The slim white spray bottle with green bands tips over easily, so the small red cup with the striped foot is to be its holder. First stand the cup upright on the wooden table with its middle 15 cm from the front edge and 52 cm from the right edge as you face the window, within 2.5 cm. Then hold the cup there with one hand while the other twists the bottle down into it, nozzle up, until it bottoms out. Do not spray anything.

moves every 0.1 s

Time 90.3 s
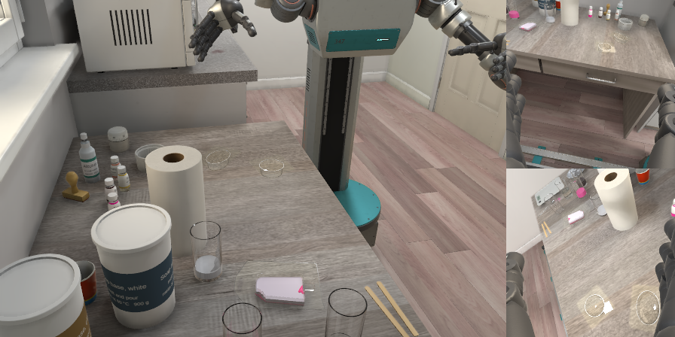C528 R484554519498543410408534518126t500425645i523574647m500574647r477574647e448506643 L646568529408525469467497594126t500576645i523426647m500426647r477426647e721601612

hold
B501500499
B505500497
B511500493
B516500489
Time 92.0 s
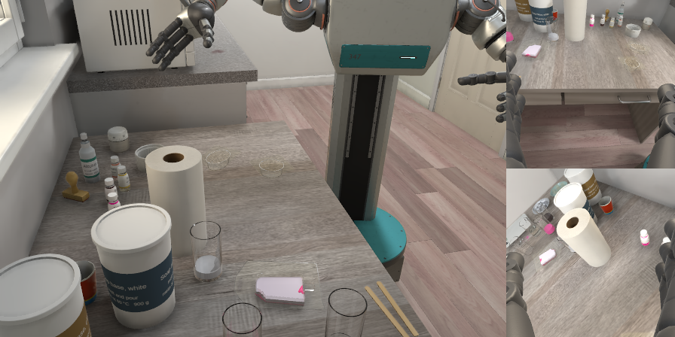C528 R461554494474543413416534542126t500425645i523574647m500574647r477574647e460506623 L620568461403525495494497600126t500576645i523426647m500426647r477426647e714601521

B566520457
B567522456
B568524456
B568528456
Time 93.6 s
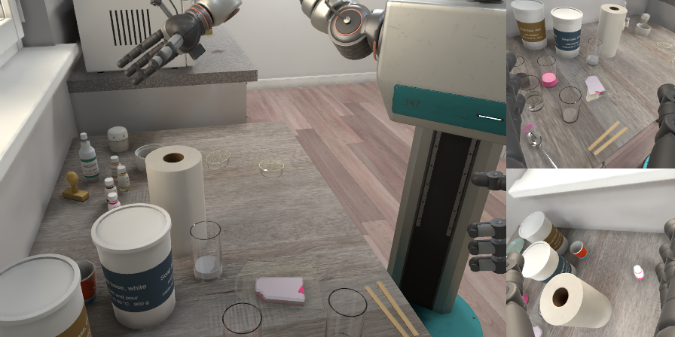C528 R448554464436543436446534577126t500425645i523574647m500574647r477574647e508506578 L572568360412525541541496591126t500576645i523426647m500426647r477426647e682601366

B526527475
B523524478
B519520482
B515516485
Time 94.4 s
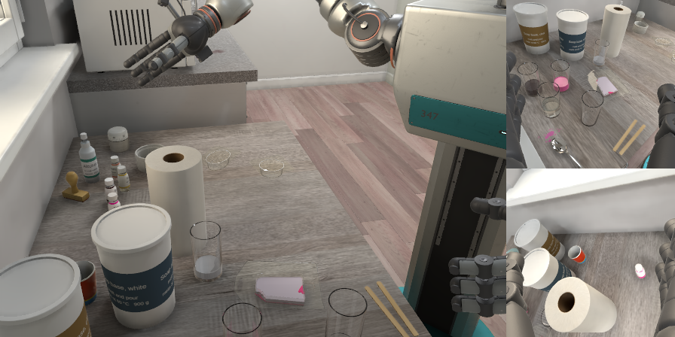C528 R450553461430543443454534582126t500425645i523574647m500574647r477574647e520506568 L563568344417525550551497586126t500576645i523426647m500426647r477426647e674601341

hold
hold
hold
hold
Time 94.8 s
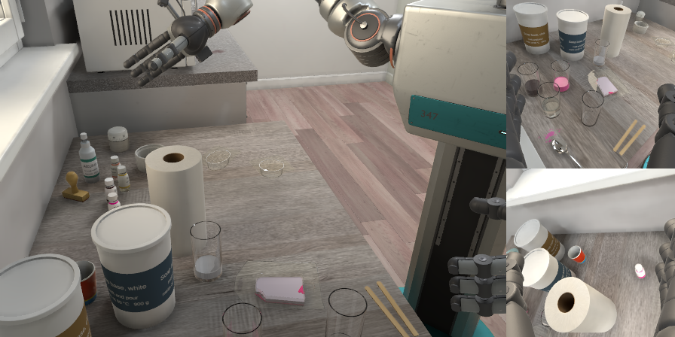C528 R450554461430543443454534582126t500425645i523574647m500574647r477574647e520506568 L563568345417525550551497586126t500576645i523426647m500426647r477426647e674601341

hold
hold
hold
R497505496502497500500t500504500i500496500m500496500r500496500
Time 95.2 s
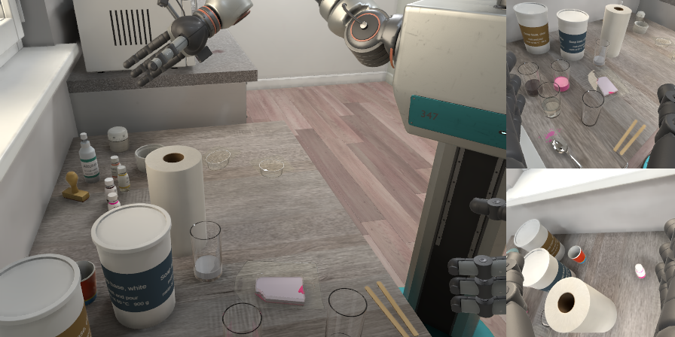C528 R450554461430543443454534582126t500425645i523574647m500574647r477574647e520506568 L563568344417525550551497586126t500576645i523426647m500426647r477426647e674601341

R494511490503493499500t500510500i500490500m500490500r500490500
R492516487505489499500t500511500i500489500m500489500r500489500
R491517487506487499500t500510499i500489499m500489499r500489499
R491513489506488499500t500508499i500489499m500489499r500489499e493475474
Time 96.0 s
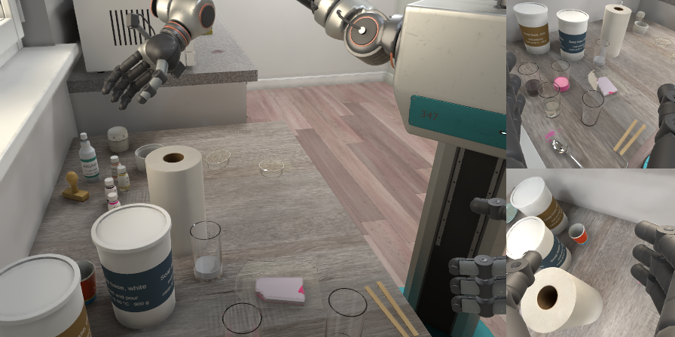C528 R442564452451554432431523568088t500443645i523548647m500548647r477548647e509513562 L563568344417525550551497586126t500576645i523426647m500426647r477426647e674601341

R481523481507483501500t500509499i500496500m500496500r500496500
R480526477508483502500t500509499
R479530475508483502500t500503500i500496500m500496500r500496500
R477533474507483502500t500499500i500499500m500499500r500499500
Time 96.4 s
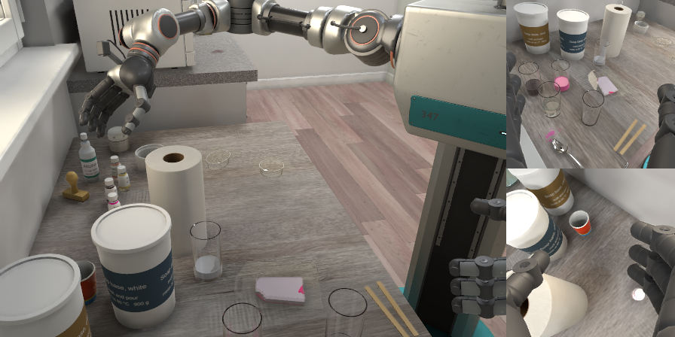C528 R434576442469561427415516550076t500451645i523544647m500544647r477544647e494543556 L563568344417525550550497586126t500576645i523426647m500426647r477426647e674601341

R478536473507484502500t500503500e475574454
R481537470508484502500t500509500i500496500m500496500r500496500e480557448
R487535467508484503500t500502500i500501500m500501500r500501500
R492533466507484504500t500503500i500499500m500499500r500499500
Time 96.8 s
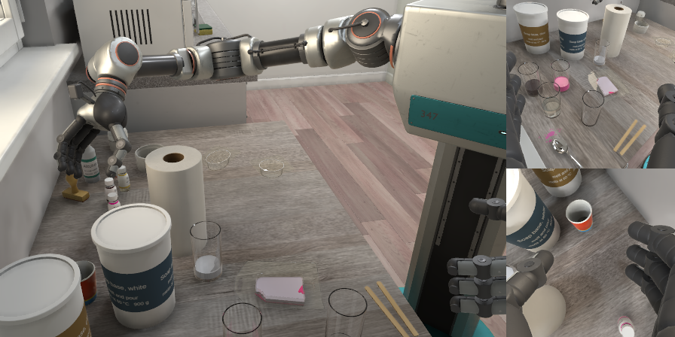C528 R426594427488569429403508524070t500454645i523542647m500542647r477542647e485570534 L563568344417525550550497586126t500576645i523426647m500426647r477426647e674601341

R496532467507485504500t500499500i500502500m500502500r500502500
R499530469507485504500t500501500
R500526472506486503500
R500523475505488503500
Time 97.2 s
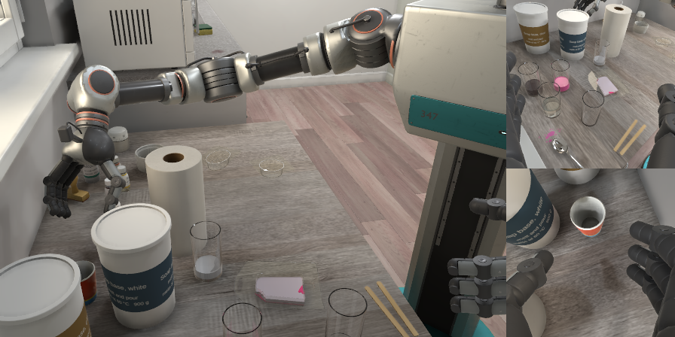C528 R425606414501575434400503502071t500454645i523544647m500544647r477544647e482577514 L563568344417525550550497586126t500576645i523426647m500426647r477426647e674601341

R498520479505491503500
R496517483504493502500
R497510490502496501500
hold
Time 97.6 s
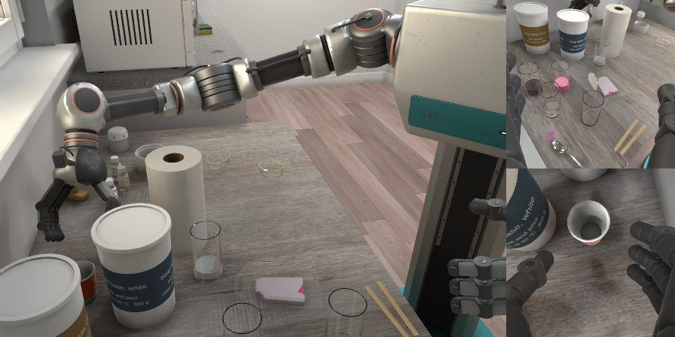C528 R424613408505578438400501493071t500455645i523544647m500544647r477544647e481578502 L562568344417525550550496586126t500576645i523426647m500426647r477426647e674601341

R500500501
R500500501
hold
hold
R500507494
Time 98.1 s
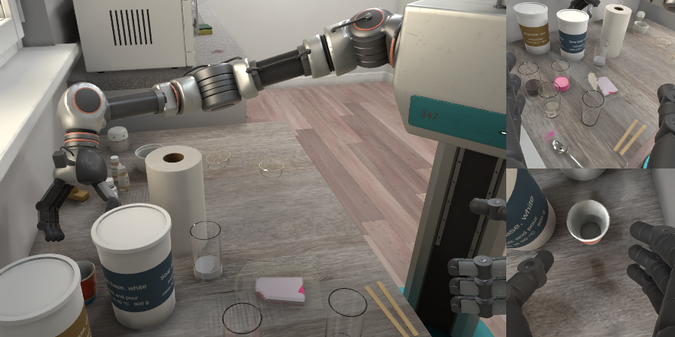C528 R424613408505578438400500493071t500455645i523544647m500544647r477544647e481578502 L563568344417525550550497586126t500576645i523426647m500426647r477426647e674601341

R501515489
R502521484
R502524481
R501523482
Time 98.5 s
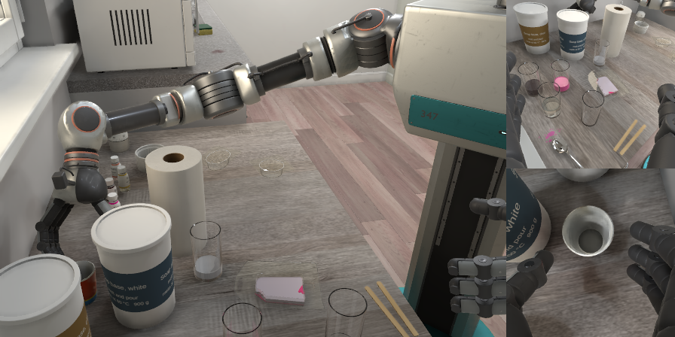C528 R425620403505578438400501493071t500455645i523544647m500544647r477544647e482581495 L563568344417525550550497586126t500576645i523426647m500426647r477426647e674601341

R501520485
R501515488
R501511491
R500506495
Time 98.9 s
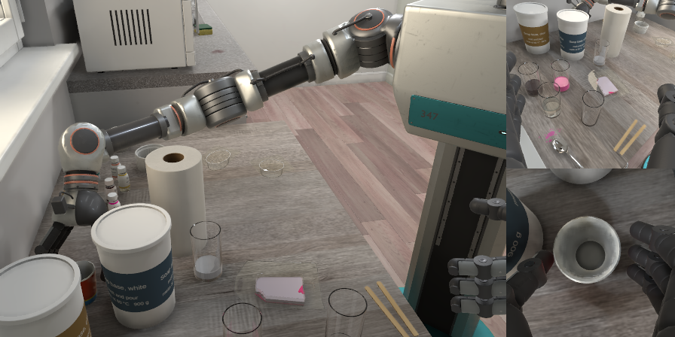C528 R425628396505578438400501493071t500455645i523544647m500544647r477544647e484583489 L563568344417525550550497586126t500576645i523426647m500426647r477426647e674601341

hold
hold
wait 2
Rt500505500i500495500m500495500r500495500
hold
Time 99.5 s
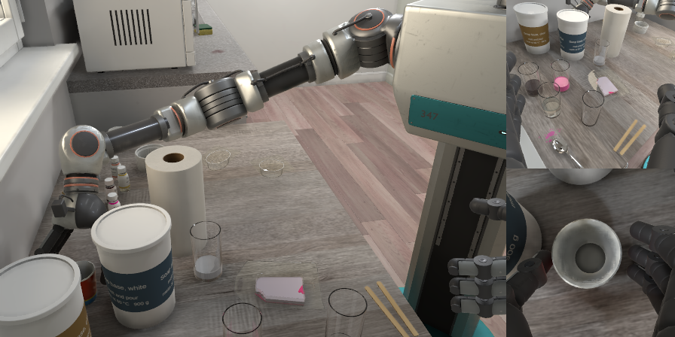C528 R425629396504578438400500493071t500455645i523544647m500544647r477544647e484583488 L563568344417525550550497586126t500576645i523426647m500426647r477426647e674601341

Rt500505500i500495500m500495500r500495500
Rt500505500i500495500m500495500r500495500
Rt500505500i500495500m500495500r500495500
Rt500505500i500495500m500495500r500495500
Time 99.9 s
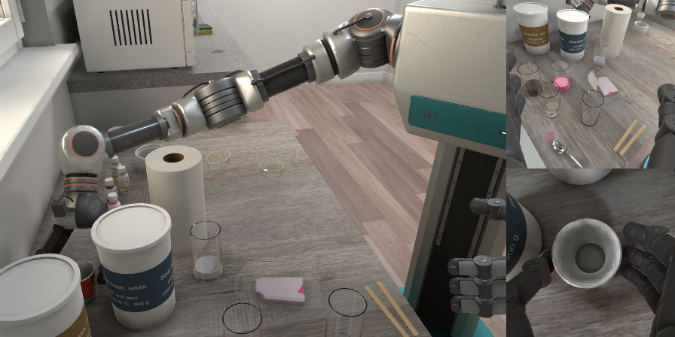C528 R425629396504578438400500493058t500461645i523537647m500537647r477537647e484583488 L563568344417525550551497586126t500576645i523426647m500426647r477426647e674601341

Rt500505500i500495500m500495500r500495500
Rt500505500i500495500m500495500r500495500
Rt500505500i500495500m500495500r500495500
Rt500505500i500495500m500495500r500495500
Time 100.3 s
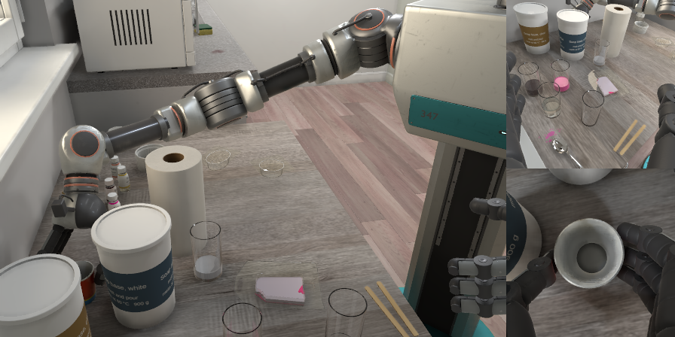C528 R425629396504578438400500493048t500466645i523532647m500532647r477532647e484583488 L563568344417525550551497586126t500576645i523426647m500426647r477426647e674601341

Rt500502500i500495500m500499500r500495500
Rt500500499i500495500r500495500
Rt500499500i500499500r500495500
Rr500495500
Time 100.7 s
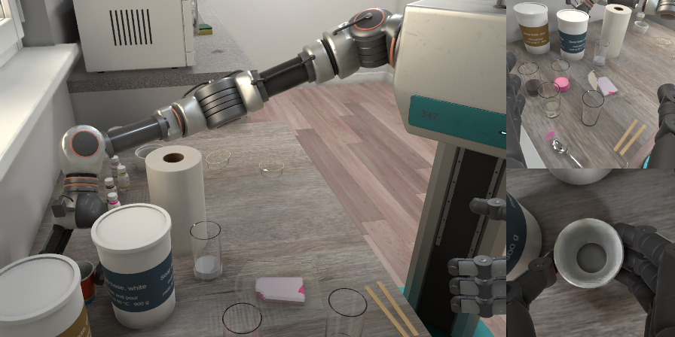C528 R425629396504578438400500493048t500466645i523528647m500532647r477526647e484583488 L563568344417525550551497586126t500576645i523426647m500426647r477426647e674601341

Ri500501500r500495500
Rr500495500
Ri500499500r500499500
Rt500505499i500497499m500498499r500499499
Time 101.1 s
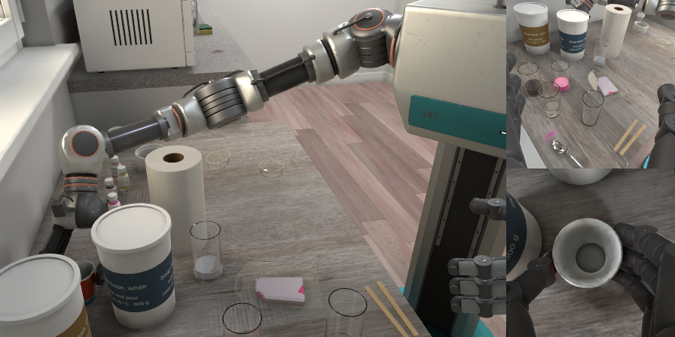C528 R425629396504578438400500493049t500465645i523529647m500531647r477523647e484583488 L563568344417525550551497586126t500576645i523426647m500426647r477426647e674601341

Rt500509498i500495499m500496499r500497499
Rt500511498i500494499m500495499r500495499
R500497503i500495499r500495499
R500492508t500510498i500495499m500494499r500494498
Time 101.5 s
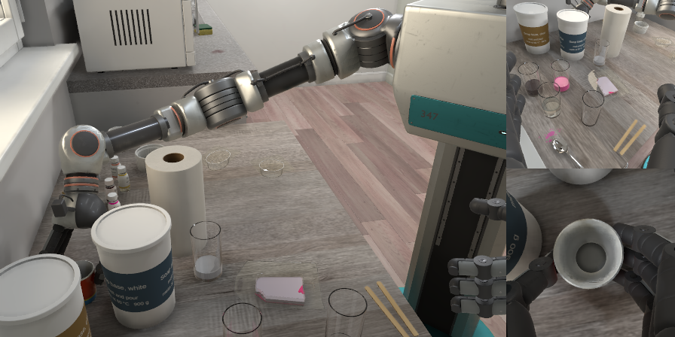C528 R425629396504578438400500493046t500467645i523527646m500530646r477523647e483583489 L563568344417525550550497586126t500576645i523426647m500426647r477426647e674601341

R500485514
R501478519500501500500
R504473523500503500500r500495499
R508469524500506500500
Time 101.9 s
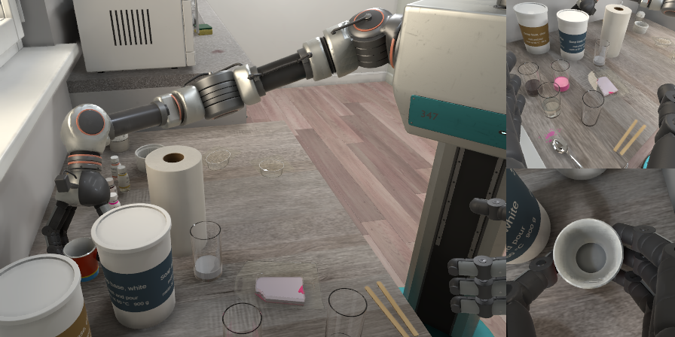C528 R426619404503578438400500496045t500467645i523527646m500530646r477522646e482581500 L563568344417525550551496586126t500576645i523426647m500426647r477426647e674601341

R508467522500507500500
R505468518500505499500
R502472513499503499500
R502478510
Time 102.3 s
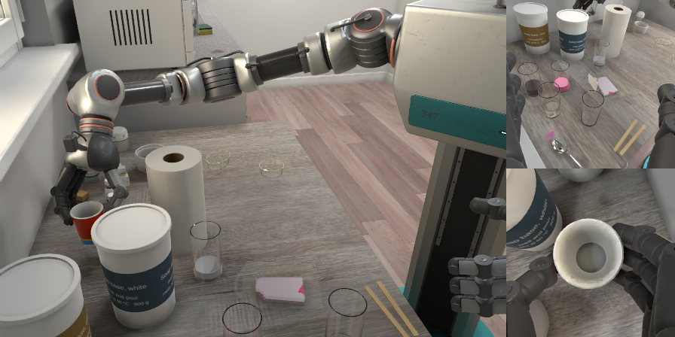C528 R428607412498578438400500504045t500467645i523527646m500530646r477522647e481576512 L563568344417525550551497586126t500576645i523426647m500426647r477426647e674601341

R501485508
R500493504
hold
hold
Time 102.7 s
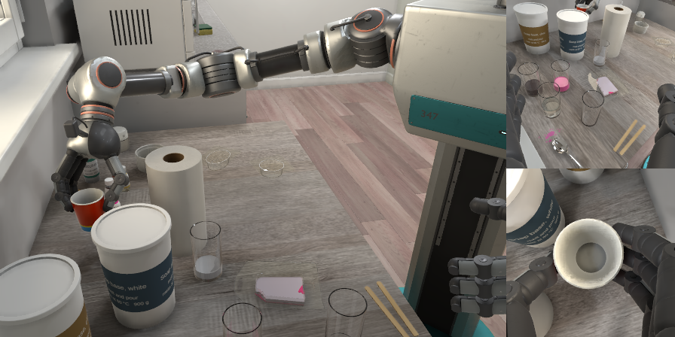C528 R429602414497578437400500504045t500467645i523527646m500530646r477522647e481574514 L563568344417525550551497586126t500576645i523426647m500426647r477426647e674601341

hold
B499499495
B496495482
B492491464
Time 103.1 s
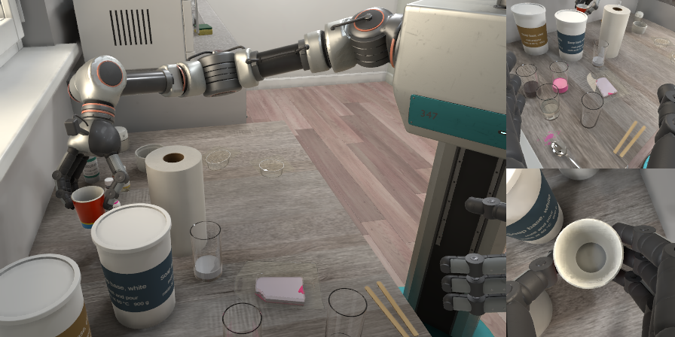C528 R427602419496578438400500506045t500467645i523527646m500530646r477522647e481574518 L560568346418525552552496585126t500576645i523426647m500426647r477426647e671601341

B489487449
B488484441
B489483441
B491484447
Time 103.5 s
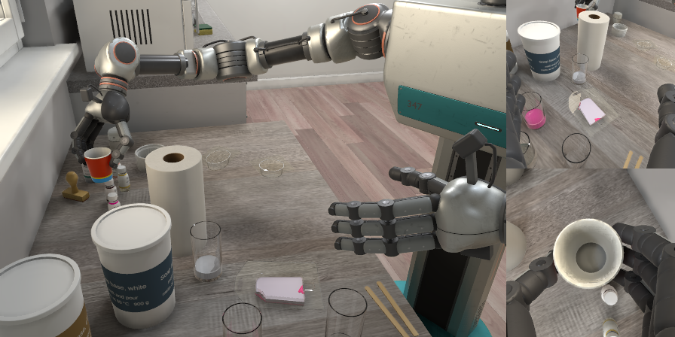C528 R419602463486578439403500523045t500467645i523527646m500530646r477522647e489574551 L538568369428525565566497575126t500576645i523426647m500426647r477426647e647601344

B494488460
B497494478
hold
hold
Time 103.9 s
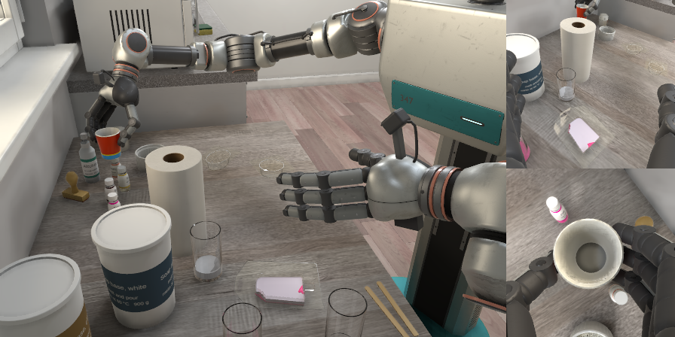C528 R418602484481578440405500531045t500467645i523527646m500530646r477522647e495574566 L528568381433525570572497570126t500576645i523426647m500426647r477426647e635601347

hold
hold
hold
hold
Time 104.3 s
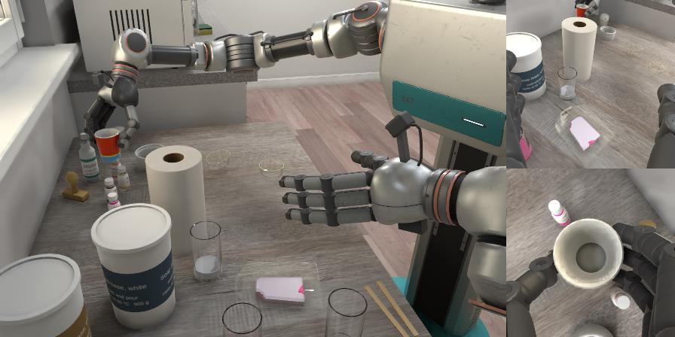C528 R418602483481578440405500531045t500467645i523527646m500530646r477522647e494574565 L528568380433525570572497570126t500576645i523426647m500426647r477426647e635601347

hold
hold
hold
hold
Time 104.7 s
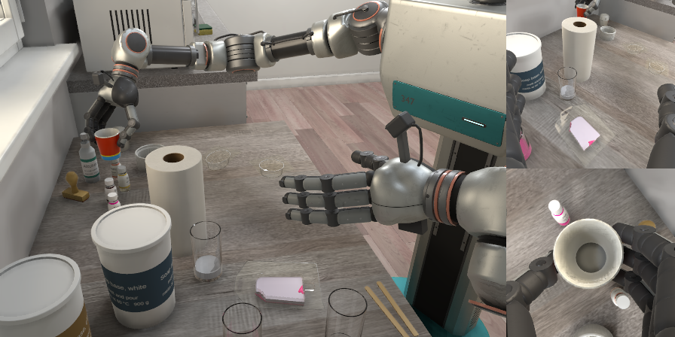C528 R418602482481578440405500531045t500467645i523527646m500530646r477522647e494574565 L528568380433525570572497570126t500576645i523426647m500426647r477426647e635601347

R510502498500499500500 L501504507t500494500i500506500m500506500r500506500
R521504496500497500500 L501509513t500489500i500511500m500511500r500511500
R530506495500496500500 L502513520499500500500t500488500i500512500m500512500r500512500
R537506495500495500500 L502516525t500490500i500511500m500511500r500511500
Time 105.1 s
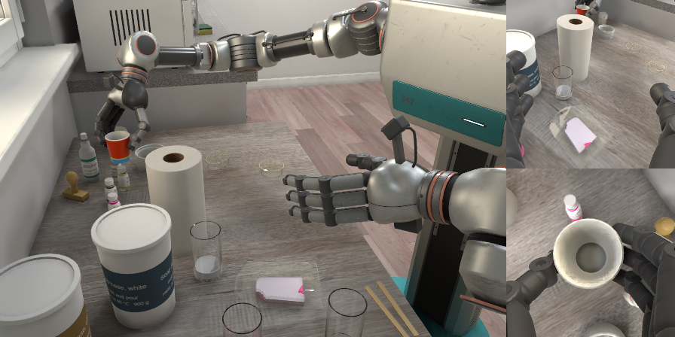C528 R426604481483578440404500527045t500467645i523527646m500530646r477522647e497575570 L529572385433526570571497570113t500566645i523436647m500436647r477436647e637603348

R544507493500494500500 L502518529t500493500i500511500m500511500r500511500
R547506492500494499500 L503520532499500500500t500494500i500511500m500511500r500511500
R549506491500494499500 L503522535t500494500i500511500m500511500r500511500
R549505491499493500500 L503522535t500493500i500510500m500510500r500510500
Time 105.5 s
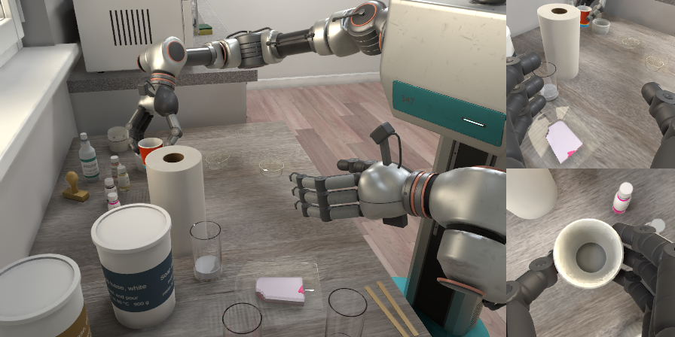C528 R446607477488578439402500519045t500467645i523527646m500530646r477522647e502574579 L530581399433527569571498570092t500559646i523449647m500449647r477449647e639609353

R549505491499492499500 L503523535499500500500t500492499i500504500m500504500r500504500
R549505491500492499500 L503524534t500491499i500504500m500504500r500504500
R549505491500491499500 L503524534499500499500t500491500
R549506492500490499500 L503524534498499498500t500499500i500503500m500503500r500503500
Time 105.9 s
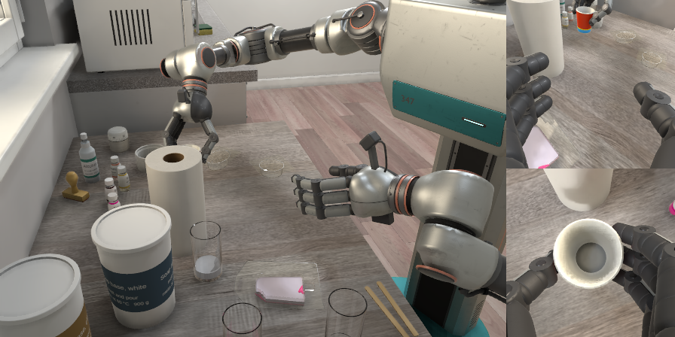C528 R465609474494578438400500509045t500467645i523527646m500530646r477522647e506573584 L531590412433527569571498570080t500551645i523454647m500454647r477454647e641615358

R549507493500490500500 L502524534497499498500t500490500i500508499m500508499r500508499
R549507493500490500500 L502524533497500498500t500498500i500501500m500501500r500501500
R549508493500490499500 L502524533497500498500t500493500i500503500m500503500r500503500
R548510493500491499500 L502524533497499497500t500500499i500497500m500497500r500497500
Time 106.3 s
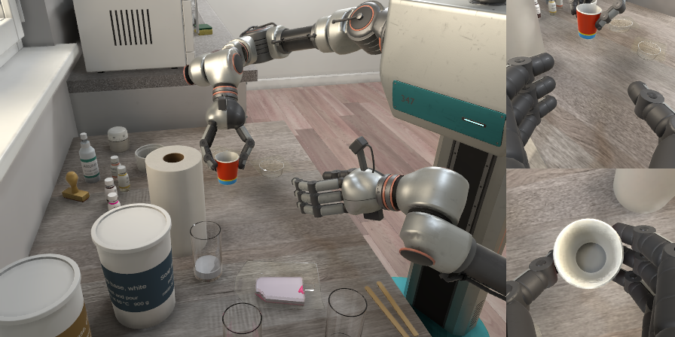C528 R490612470504578438400500493045t500467645i523527646m500530646r477522647e507573587 L532602429433532567570500571070t500546645i523458647m500458647r477458647e641620363

R547512494500493499500 L502522532497499497500
R545513494500494500500 L502520530498499498500t500501500
R540516495500495500500 L501518525498499498500t500501500
R533518495500495499500 L501516522
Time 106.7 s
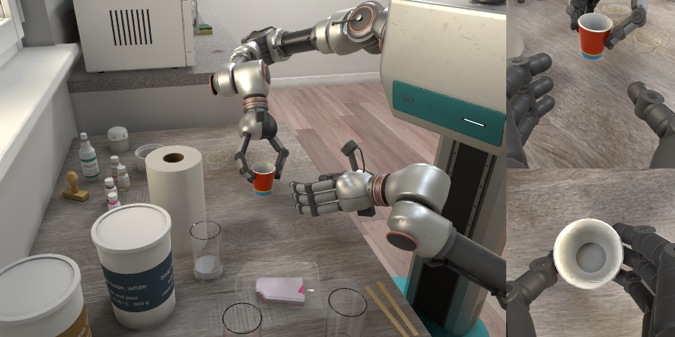C528 R509618467510578438401500484045t500467645i523527646m500530646r477522647e508576586 L533611442433537564569500572071t500545645i523457646m500457646r477457646e639624369

R524519496 L501513519498500499500e498509514
R516520498500498499500 L501511516
R509517500 L501508512
R504513500 L501506509500500499500
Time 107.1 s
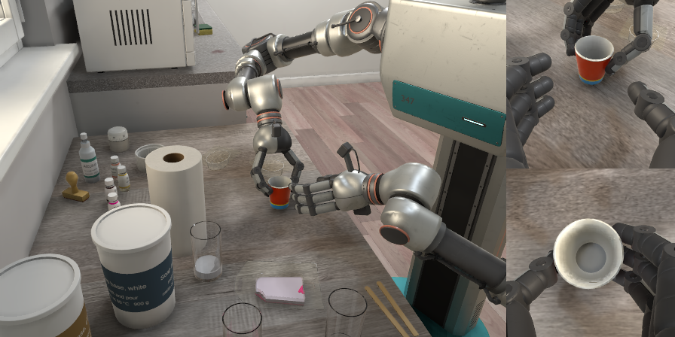C528 R517626466513578439402501480045t500467645i523527646m500530646r477522647e509580585 L533616449433538564569500572071t500546645i523456646m500456646r477456646e638627374

R501507500
L500501501
R500500500
hold
R500500500t500507499i500496500m500496500r500496499
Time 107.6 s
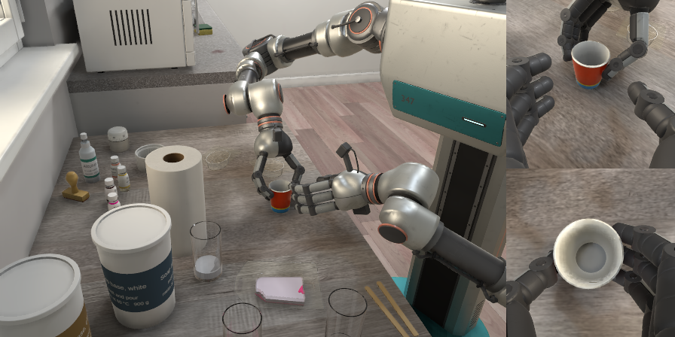C528 R518629466513578439402501480045t500467645i523527646m500530646r477522647e510581585 L533617450433539564569500572071t500546645i523456646m500456646r477456646e638627375

Rt500502500i500499500m500499500r500499500
Rt500499500i500501500m500501500r500501500
Rt500499500i500501500m500501500r500501500
Rt500498500i500502500m500502500r500502500
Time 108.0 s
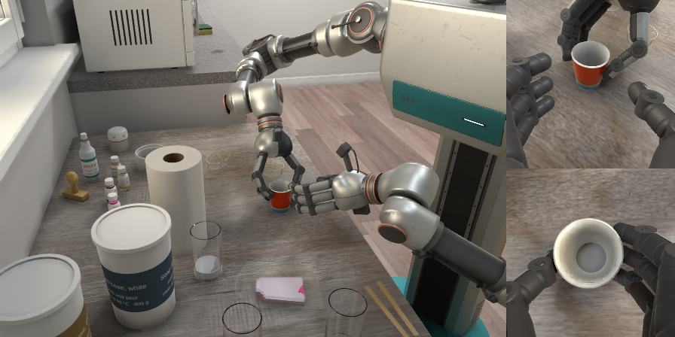C528 R518629466513578439402501480048t500465645i523528647m500531647r477524647e510581585 L533617450433539564569500572071t500546645i523456646m500456646r477456646e638627375

Rt500498500i500503500m500503500r500503500
Rt500494500i500507500m500506500r500507500
Rt500489500i500513500m500511500r500517500
Rt500491500m500509500r500516500
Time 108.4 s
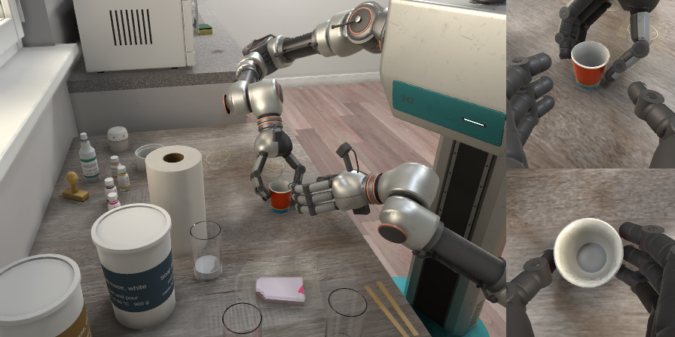C528 R518629466513578439402501480058t500461645i523534647m500537647r477531647e510581585 L533617450433539564569500572071t500546645i523456646m500456646r477456646e638627375

Rt500495500
hold
hold
R500498501
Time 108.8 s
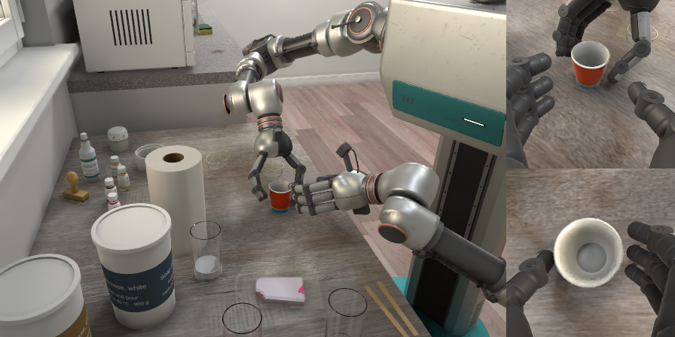C528 R518629466513578439402501480068t500456645i523542647m500542647r477542647e510581585 L533617450433539564569500572071t500546645i523456646m500456646r477456646e638627375

R499490504
R496480507
R492470512501503501500 L500500500
R487464517501506501500
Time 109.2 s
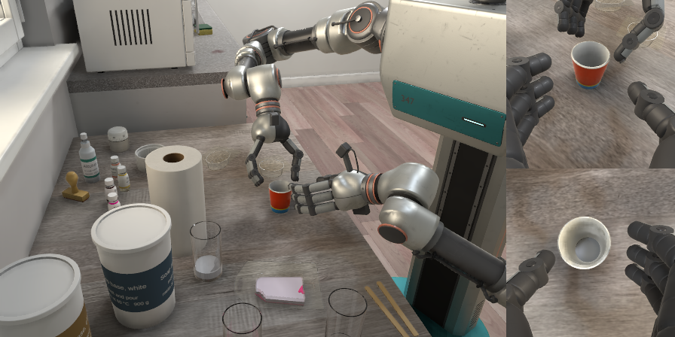C528 R515618471510579439401500484068t500456645i523542647m500542647r477542647e510575588 L533617450433539564569500572071t500546645i523456646m500456646r477456646e638627375

R479463520502509500500
R470465521503512500500
R463471520503514500500
R458478519503516500500
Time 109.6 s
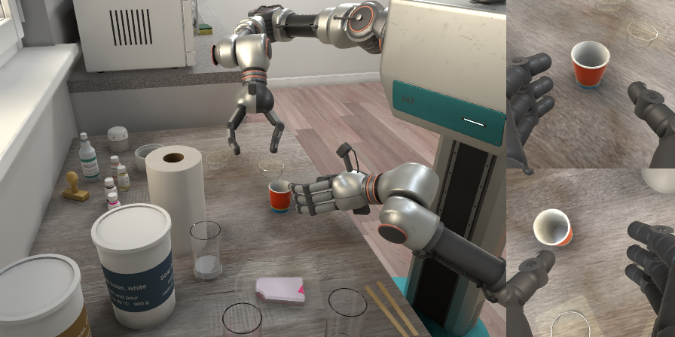C528 R503605479500581441400500500068t500456645i523542647m500542647r477542647e512559596 L533617450433539564569500572071t500546645i523456646m500456646r477456646e638627375

R453484517503517500500
R450489514503518500500
R449494511502517500500
R448496509502516500500
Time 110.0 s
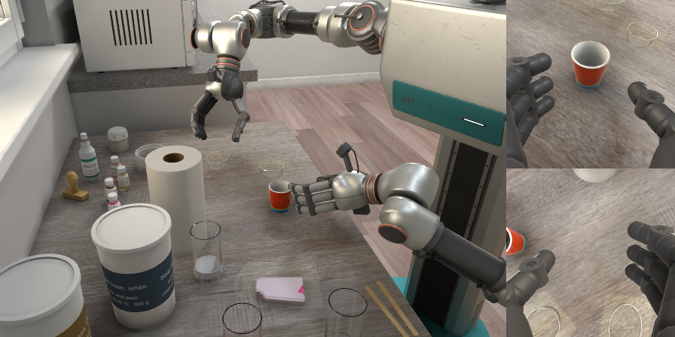C528 R482600485486583446403500525068t500456645i523542647m500542647r477542647e513556596 L533617450433539564569500572071t500546645i523456646m500456646r477456646e638627375

R448499509502516500500
R448501508501516500500
R448503509500516501500
R448504510500516501500
